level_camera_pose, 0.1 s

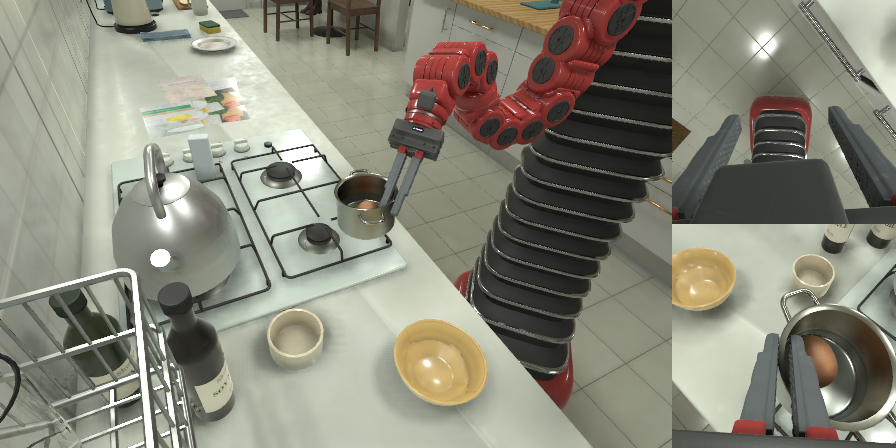R 102 393 489, -35 67 -65, -90 -3 44, 9. L 481 241 264, 0 100 0, -98 0 22, 80. Camera 539, 2 66 75, 100 -4 0
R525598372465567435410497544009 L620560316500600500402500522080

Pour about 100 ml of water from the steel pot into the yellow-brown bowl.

R535597357466566433411500545000
